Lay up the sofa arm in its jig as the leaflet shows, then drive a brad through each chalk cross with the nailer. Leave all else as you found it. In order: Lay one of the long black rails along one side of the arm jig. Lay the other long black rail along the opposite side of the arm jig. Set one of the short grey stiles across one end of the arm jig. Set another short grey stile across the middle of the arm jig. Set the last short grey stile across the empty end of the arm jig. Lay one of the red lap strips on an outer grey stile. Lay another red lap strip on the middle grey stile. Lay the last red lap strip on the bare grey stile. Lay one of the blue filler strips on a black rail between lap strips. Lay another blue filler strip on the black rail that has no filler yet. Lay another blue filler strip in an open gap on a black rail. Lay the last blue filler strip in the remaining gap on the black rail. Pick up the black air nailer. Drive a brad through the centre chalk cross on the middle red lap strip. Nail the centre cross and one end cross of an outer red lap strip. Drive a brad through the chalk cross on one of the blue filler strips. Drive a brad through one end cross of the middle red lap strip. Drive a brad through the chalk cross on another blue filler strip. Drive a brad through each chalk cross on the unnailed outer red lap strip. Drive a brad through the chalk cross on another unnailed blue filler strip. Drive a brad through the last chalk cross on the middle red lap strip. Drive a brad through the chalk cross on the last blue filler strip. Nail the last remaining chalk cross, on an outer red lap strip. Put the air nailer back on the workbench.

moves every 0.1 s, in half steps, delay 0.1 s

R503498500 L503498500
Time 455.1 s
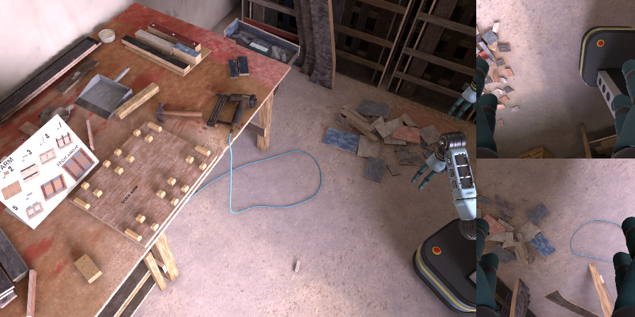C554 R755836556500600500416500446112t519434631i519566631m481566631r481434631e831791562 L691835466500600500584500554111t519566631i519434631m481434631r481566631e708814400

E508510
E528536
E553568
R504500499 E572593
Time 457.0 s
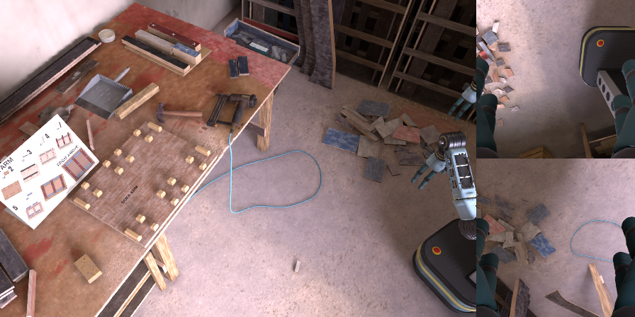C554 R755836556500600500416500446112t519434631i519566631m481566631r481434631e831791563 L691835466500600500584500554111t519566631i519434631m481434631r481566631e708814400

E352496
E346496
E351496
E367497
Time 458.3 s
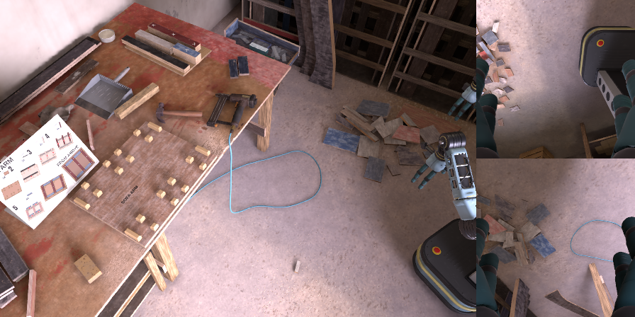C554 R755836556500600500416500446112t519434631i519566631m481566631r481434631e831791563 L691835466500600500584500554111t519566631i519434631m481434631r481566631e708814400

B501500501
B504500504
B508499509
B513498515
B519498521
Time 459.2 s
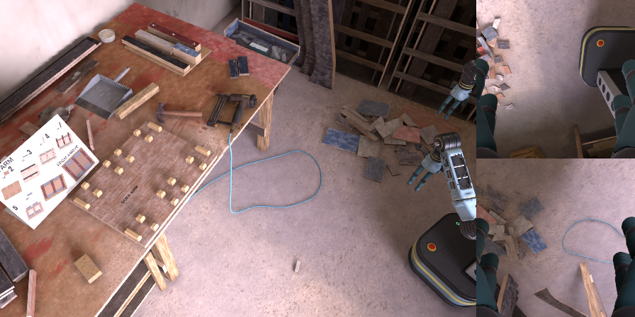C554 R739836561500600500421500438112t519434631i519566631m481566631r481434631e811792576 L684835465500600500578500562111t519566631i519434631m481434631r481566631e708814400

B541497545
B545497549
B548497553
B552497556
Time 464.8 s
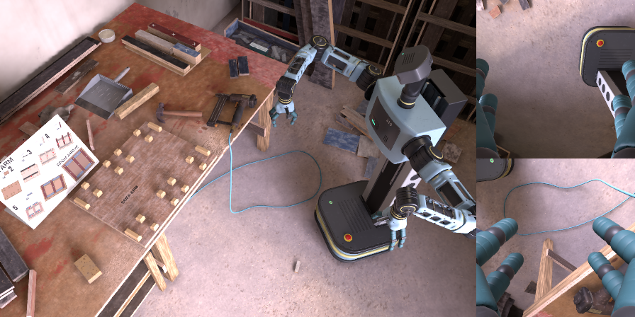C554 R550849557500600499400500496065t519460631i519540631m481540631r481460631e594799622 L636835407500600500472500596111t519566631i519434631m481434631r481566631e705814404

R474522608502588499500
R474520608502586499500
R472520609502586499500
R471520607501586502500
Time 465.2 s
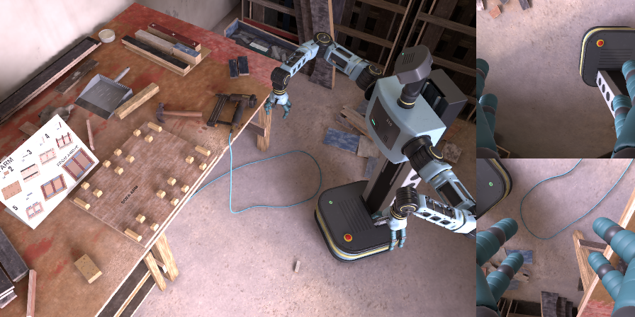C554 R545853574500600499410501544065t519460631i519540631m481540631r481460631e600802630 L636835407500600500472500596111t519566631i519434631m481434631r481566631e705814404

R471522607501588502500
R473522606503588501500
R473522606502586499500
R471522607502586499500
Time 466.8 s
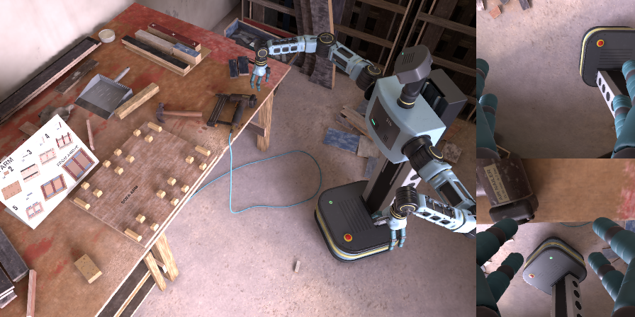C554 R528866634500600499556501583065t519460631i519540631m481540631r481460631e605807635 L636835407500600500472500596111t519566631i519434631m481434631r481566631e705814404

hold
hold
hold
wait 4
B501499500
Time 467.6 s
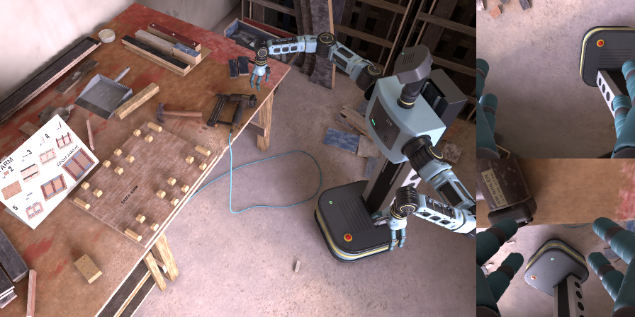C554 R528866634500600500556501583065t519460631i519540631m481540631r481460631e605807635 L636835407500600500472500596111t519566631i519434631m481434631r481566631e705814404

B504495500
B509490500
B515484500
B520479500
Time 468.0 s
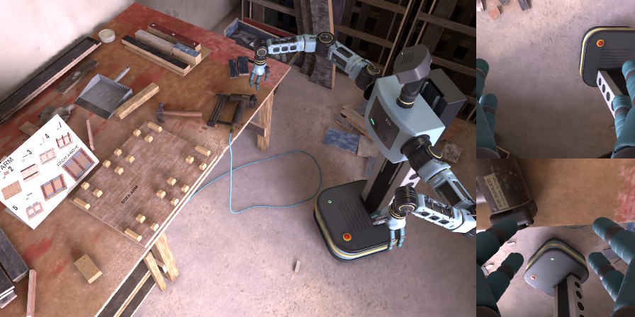C554 R526865636499600500556501583065t519460631i519540631m481540631r481460631e600807638 L633835409500600500472500596111t519566631i519434631m481434631r481566631e700814407

B525474500
B529470500
B532465500
B536461500
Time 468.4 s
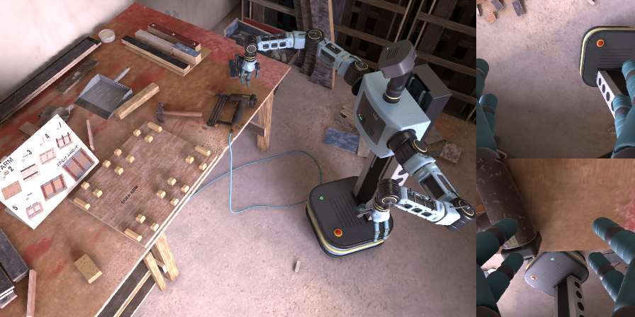C554 R511866644500600500556500583065t519460631i519540631m481540631r481460631e585807647 L619835417500600500472500596111t519566631i519434631m481434631r481566631e685814416

B540458500
R501500502 B542455500
B544452500
B547450501
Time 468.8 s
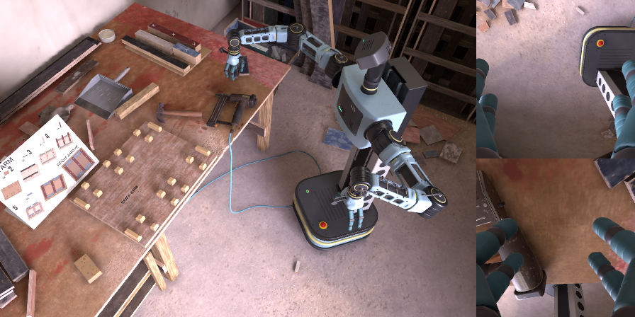C554 R489866658500600500556500583065t519460631i519540631m481540631r481460631e563807661 L596835430500600500472500596111t519566631i519434631m481434631r481566631e662814429

B549449501
B549448500
B549448500
B549448500
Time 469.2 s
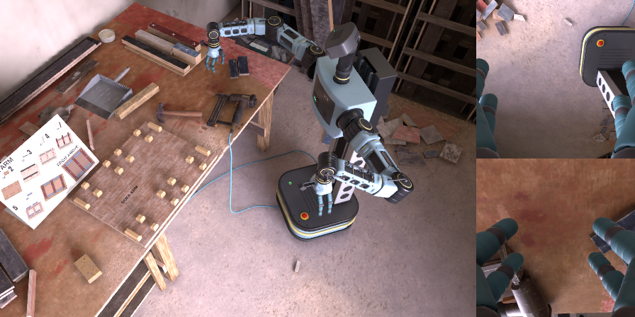C554 R462866673500600500556500583065t519460631i519540631m481540631r481460631e536807676 L570835446500600500472500596111t519566631i519434631m481434631r481566631e635814445

B548448500
B547449500
B545452500
B543454500
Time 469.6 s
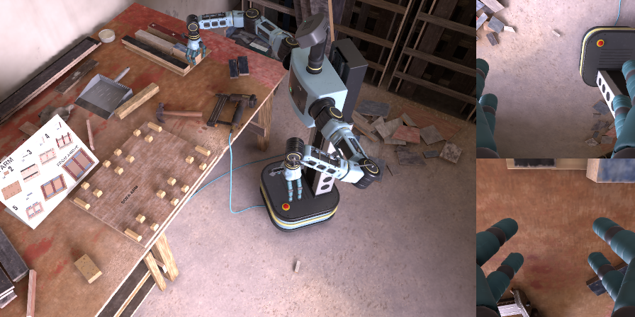C554 R436866689500600500556501583065t519460631i519540631m481540631r481460631e510807692 L544835462500600500472500596111t519566631i519434631m481434631r481566631e610814460

B540457500
B537460500
B534464500
B530469500
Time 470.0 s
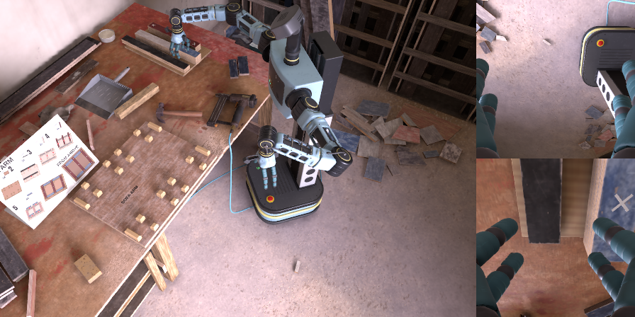C554 R414866702500600500556501583065t519460631i519540631m481540631r481460631e489807704 L522835475500600500472500596111t519566631i519434631m481434631r481566631e589814473

B526473500
B521478500
B516483501
B511488500
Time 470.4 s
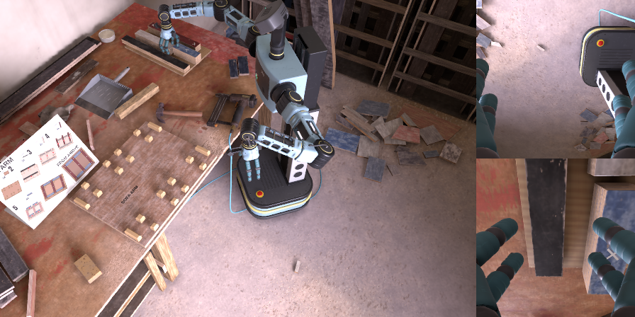C554 R401866709500600500556501583065t519460631i519540631m481540631r481460631e477807711 L509835483500600500472500596111t519566631i519434631m481434631r481566631e577814480

B506493500
hold
hold
hold
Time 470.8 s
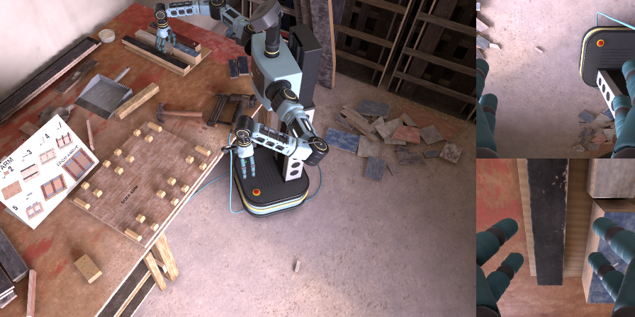C554 R398866711500600500556501583065t519460631i519540631m481540631r481460631e476807712 L506835484500600500472500596111t519566631i519434631m481434631r481566631e575814481

hold
hold
hold
hold
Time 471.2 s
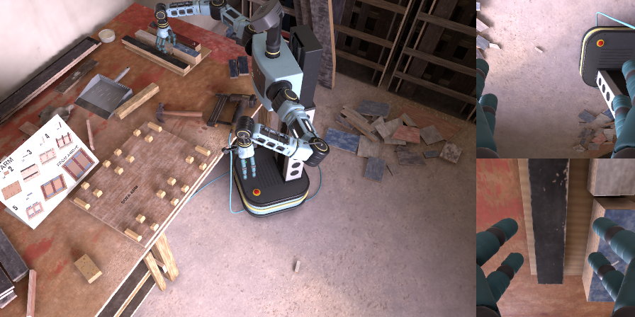C554 R398866711500600500556500583065t519460631i519540631m481540631r481460631e475807712 L507835484500600500472500596111t519566631i519434631m481434631r481566631e575814481

hold
R492504497
R482516495500502500500
R478542494
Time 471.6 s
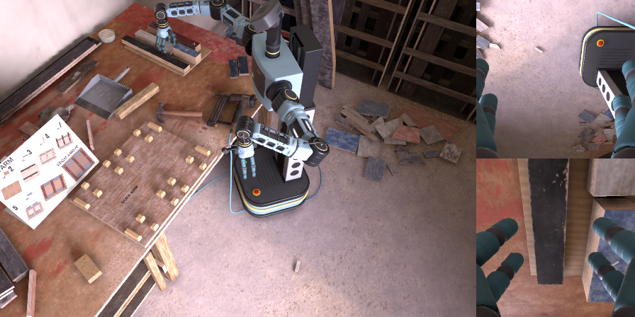C554 R398866711500600500556501583065t519460631i519540631m481540631r481460631e474807711 L507835484500600500472500596111t519566631i519434631m481434631r481566631e575814481

R478568494
R486584498
R493588499
R500572500
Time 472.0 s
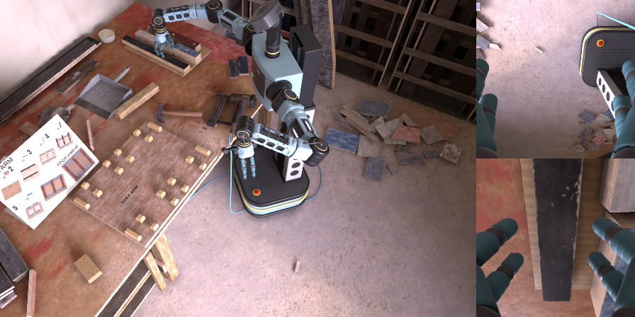C554 R394877710500600500557500582065t519460631i519540631m481540631r481460631e470811707 L507835484500600500472500596111t519566631i519434631m481434631r481566631e575814481

R503552501
R503530501
hold
hold
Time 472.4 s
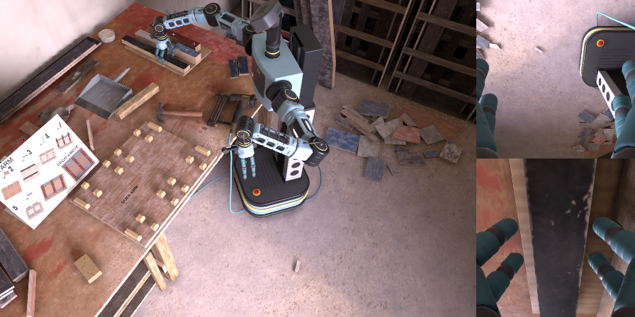C554 R394886710500600500557500582065t519460631i519540631m481540631r481460631e469813707 L507835484500600500472500596111t519566631i519434631m481434631r481566631e575814481

Rt500506500i500494500m500494500r500506500
Rt500512500i500488500m500488500r500512500
Rt500512500i500488500m500488500r500512500
Ri500492500m500492500r500508500
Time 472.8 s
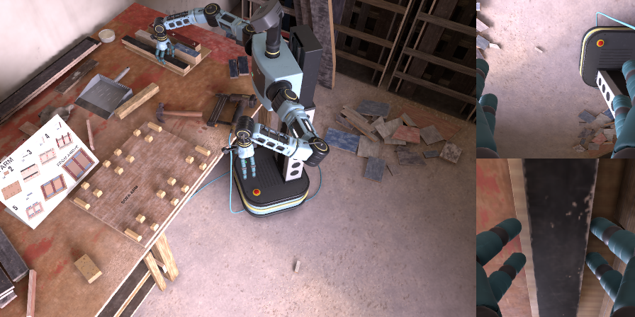C554 R394886710500600500557500582050t519468631i519534631m481533631r481467631e469813707 L507835484500600500472500596111t519566631i519434631m481434631r481566631e575814481

Rt500507498i500486497m500487497r500513497
R502500499t500521493i500465487m500466487r500534487
Rt500533485i500450472m500450472r500549472
Ri500450472m500451472r500549472
Rt500532486
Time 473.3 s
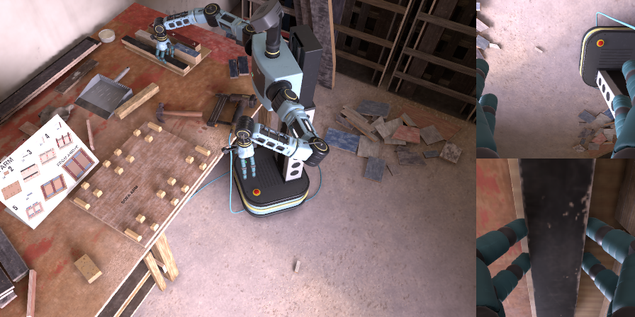C554 R394886710500600500557500582043t519471630i519530631m481530631r481471631e469814706 L507835484500600500472500596111t519566631i519434631m481434631r481566631e575814481

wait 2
R503484501
R503466501
R502434499
R502408499
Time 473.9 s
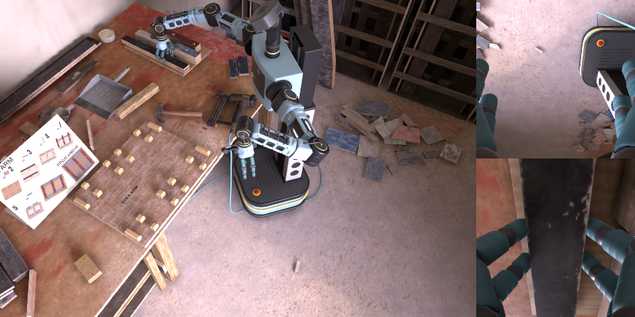C554 R394883710500600499557500582043t519472630i519530631m481530631r481471631e470812707 L506835484500600500472500596111t519566631i519434631m481434631r481566631e575814481

R503398501501498502500
R503404503501492502500e504468505
R504432509502480499500
R505460515502468499500
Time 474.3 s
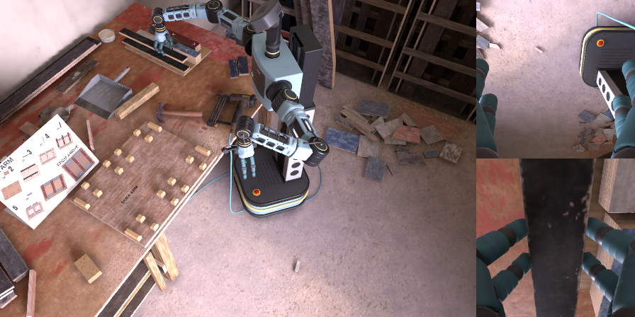C554 R394868710500600499555501584043t519472630i519530631m481530631r481471631e471808709 L507835484500600500472500596111t519566631i519434631m481434631r481566631e575814481

R516482521502456499500
R531492526501448502500
R553496531501444502500
R570496535501442502500
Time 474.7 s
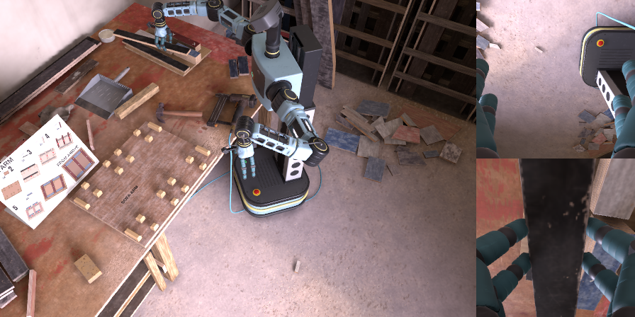C554 R397865714500600500533500595043t519472630i519530631m481530631r481471631e475807712 L506835484500600500472500596111t519566631i519434631m481434631r481566631e575814481

R581496534501442502500
R583498535501442502500
R582498532500444500500
R575498530500450500500
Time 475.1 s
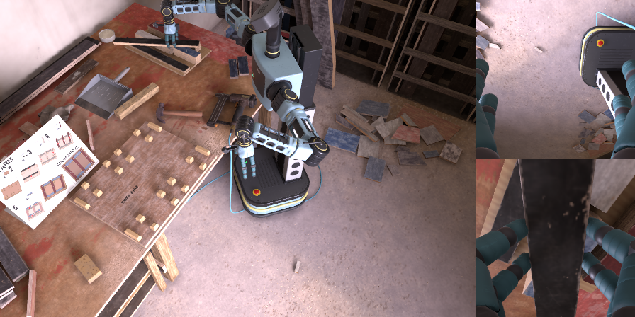C554 R409865720500600500500500600043t519472630i519530631m481530631r481471631e488810720 L507835484500600500472500596111t519566631i519434631m481434631r481566631e575814481

R561496523500460500500
R542498516498472501500
R526498508500484500500
hold
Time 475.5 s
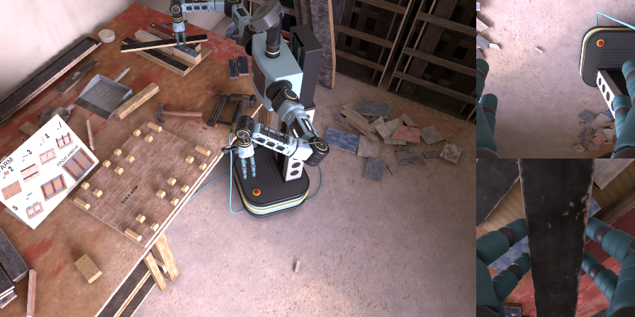C554 R418865723500600500478500598043t519472630i519530631m481530631r481471631e495812723 L507835484500600500472500596111t519566631i519434631m481434631r481566631e575814481

hold
hold
R502496499499500503500 B500501501
B500507508
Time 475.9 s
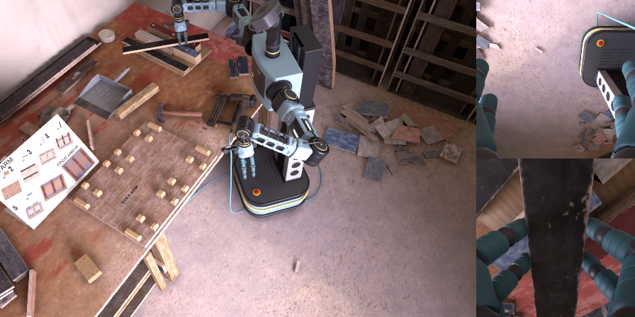C554 R419865723500600500476500597043t519472630i519530631m481530631r481471631e496812723 L507835484500600500472500596111t519566631i519434631m481434631r481566631e575814481

B500519520
B501532535
B501544548
B500553558
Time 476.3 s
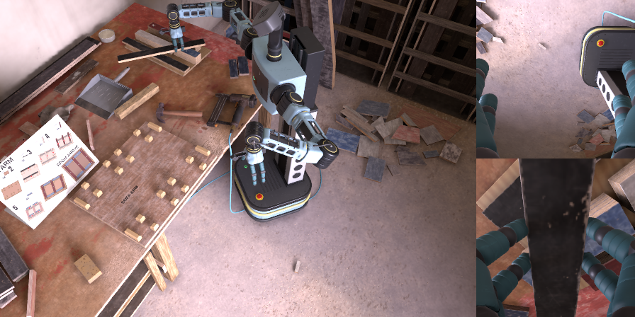C554 R412866699500600500467500594043t519472630i519530631m481530631r481471631e488812706 L522835469500600500463500593111t519566631i519434631m481434631r481566631e591814472

B499559565
B499562569
R505498505 B499562569
B499559565
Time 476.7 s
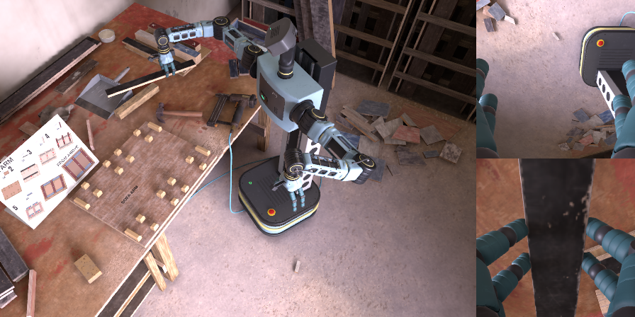C554 R405865643500600500449500586043t519472630i519530631m481530631r481471631e478812666 L559835440500600500445500583111t519566631i519434631m481434631r481566631e626814458

B500554558
B500545549
B500533537
B500520523
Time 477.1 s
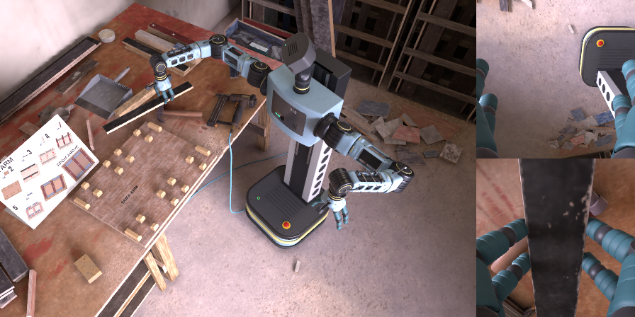C554 R408864601500600501436499577043t519472630i519530631m481530631r481471631e477812636 L592836423500600501433499574111t519566631i519434631m481434631r481566631e654814452

B502508511
B509500513
B523497527
B537497543
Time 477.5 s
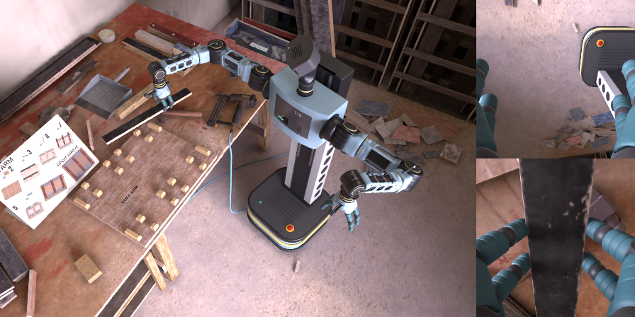C554 R404865590500600499432500573043t519472630i519530631m481530631r481471631e470812626 L596834423500600499429500570111t519566631i519434631m481434631r481566631e657814452

B546497554
Rt500531487i500450471m500451471 B549497559
B546497556
B538498546
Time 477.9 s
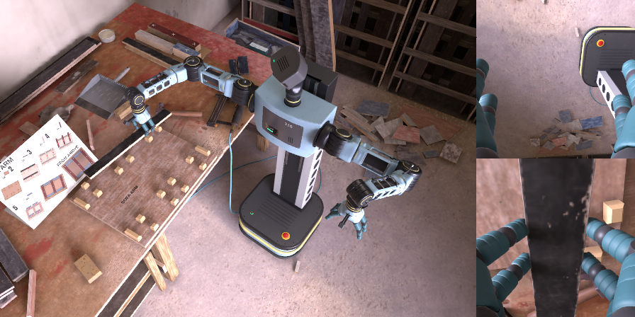C554 R384866545500600500421500561043t519471630i519530631m481530631r481471631e444812593 L601836412500600501418500558111t519566631i519434631m481434631r481566631e658814453

B525498531
B510499514
hold
hold
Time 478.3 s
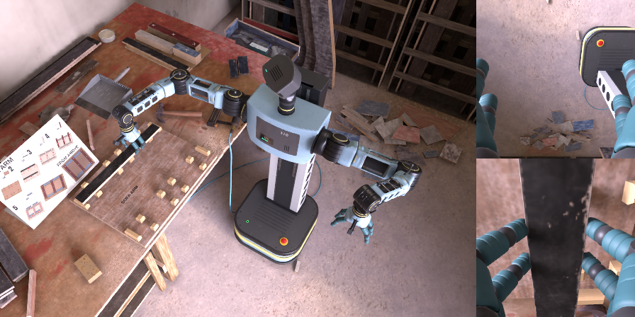C554 R380865530500600500417500556043t519471630i519530631m481530631r481471631e437812582 L605835410500600500415500553111t519566631i519434631m481434631r481566631e659814454

hold
hold
hold
hold
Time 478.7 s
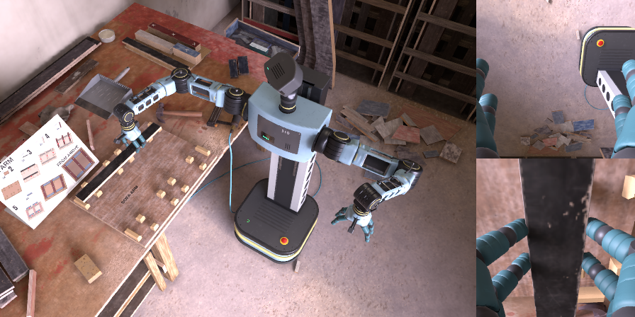C554 R380865530500600500417500556043t519471630i519530631m481530631r481471631e437812582 L605835410500600500415500553111t519566631i519434631m481434631r481566631e658814454

hold
hold
hold
hold
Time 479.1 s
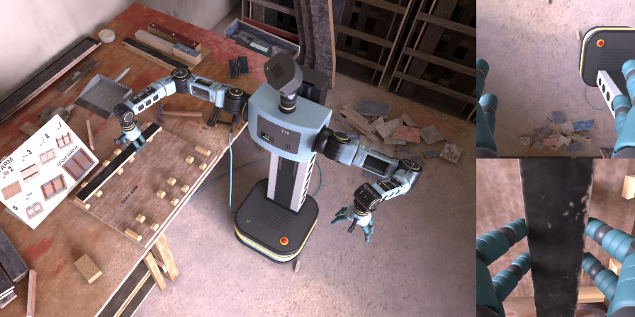C554 R380865531500600500417500556043t519471630i519530631m481530631r481471631e437812582 L605835410500600500415500553111t519566631i519434631m481434631r481566631e658814454

R495504509
R486512523499498502500
R470526547500494500500
R454538565500492500500
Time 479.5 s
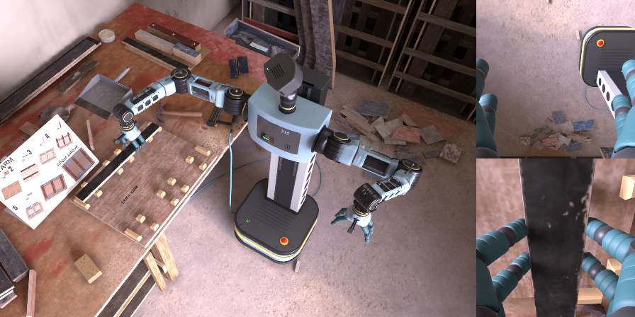C554 R378867533500600500417500555043t519471630i519530631m481530631r481471631e437812582 L605835410500600500415500553111t519566631i519434631m481434631r481566631e658814454

R447548573500492500500
R450550570500492500500
R464546553
R479544533
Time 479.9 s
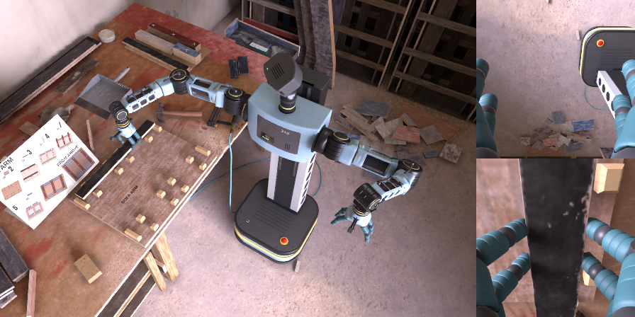C554 R370876544501600501414501552043t519471630i519530631m481530631r481471631e436812580 L605835410500600500415500553111t519566631i519434631m481434631r481566631e658814454

R491538516
R498534506
R498524499
R496514492
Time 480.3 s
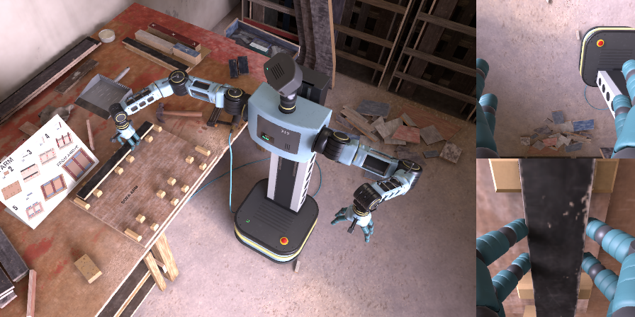C554 R368882546501600501414500551043t519471630i519530631m481530631r481471631e435813578 L605835410500600500415500553111t519566631i519434631m481434631r481566631e658814454

R496514492497500503500
R498518493
R501524498494500504500
R502526501t500524492i500460481m500460481r500538482
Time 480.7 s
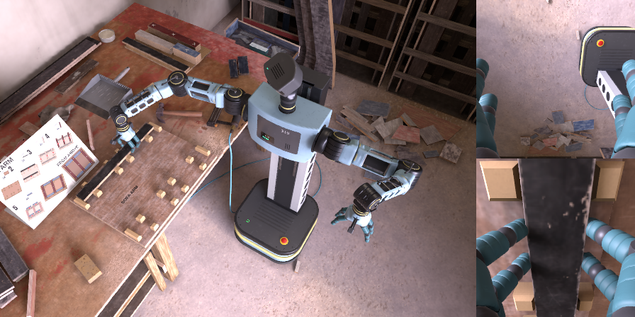C554 R368885545500600500414500551043t519471630i519530631m481530631r481471631e435813577 L605835410500600500415500553111t519566631i519434631m481434631r481566631e658814454

R504522501t500508498i500485496m500485496r500514496
R503512503497500501500t500499500i500501500m500501500r500499500
Rt500497500i500503500m500503500r500497500
Rt500496500i500505500m500505500r500496500
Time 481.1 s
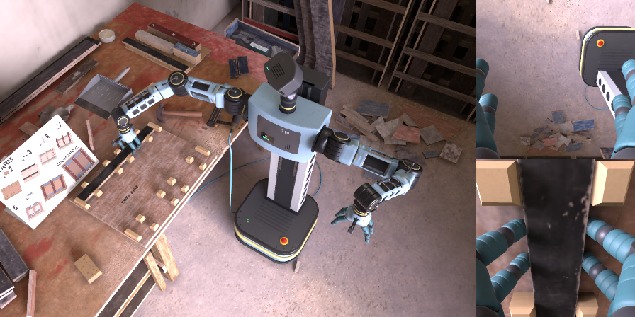C554 R368888545499600498414500551048t519469630i519533631m481532631r481469631e435813578 L605835410500600500415500553111t519566631i519434631m481434631r481566631e658814454

Rt500491501i500508500m500509500r500491500
Rm500510500r500489500
Rt500495501i500504500m500511500r500489500
Rm500509500r500491500
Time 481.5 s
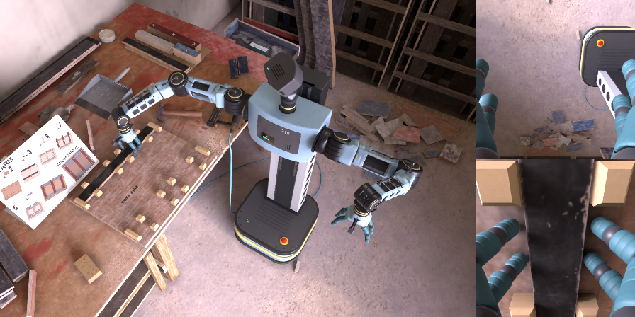C554 R368888545499600498414500551063t519460631i519540631m481538631r481461631e435813578 L605835410500600500415500553111t519566631i519434631m481434631r481566631e658814454

R503496503m500508500
R503486503r500496501
R501462503m500502501r500500501
R502434501503500499500m500497501r500504501
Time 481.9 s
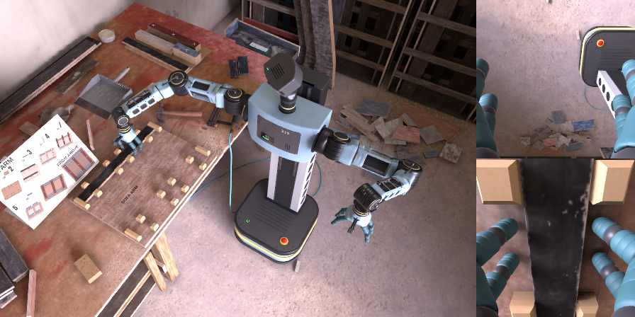C554 R368886545499600498414500551064t519460631i519540631m481545631r481456631e436813579 L605835410500600500415500553111t519566631i519434631m481434631r481566631e658814454

R502410501503502499500m500495500r500505500
R502398501503506499500
R502404501503516499500t500499500i500501500m500498500r500501500
R501426503503530499500
